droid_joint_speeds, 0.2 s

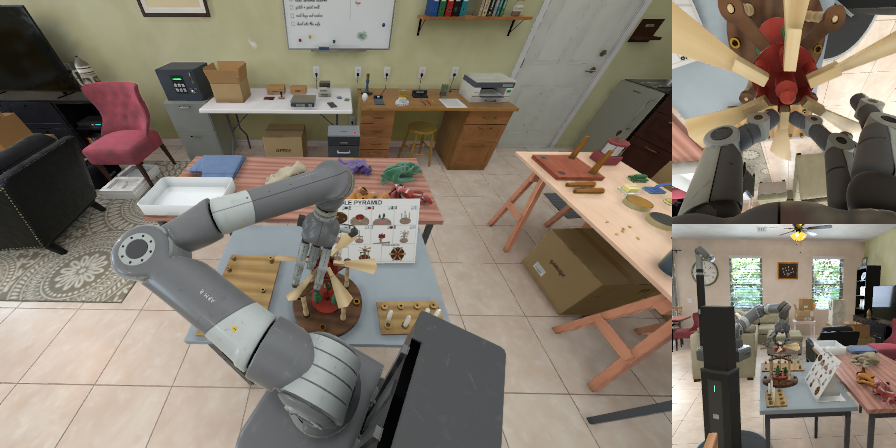R joints -6 75 -111 131 11 141 63, 264 -272 274, 18 18 -97, -41 91 9, 12, tips 0 -18 175, 30 95 176, 0 17 177, -30 95 176. Torso joints 750. Base. Head -61 44. Camera -20 85 863, 35 -62 -70, -87 -49 0

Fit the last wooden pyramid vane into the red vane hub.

[-0.03, -0.16, -0.11, -0.09, -0.17, 0.01, 0.06, 0.92, 0.000, 0.000, 0.000, 0.000, 0.000, 0.000, 0.000, 0.005, 0.001, 0.000, 0.000, 0.000, 0.000, 0.000, 0.000, 0.00, 0.00, 0.00]
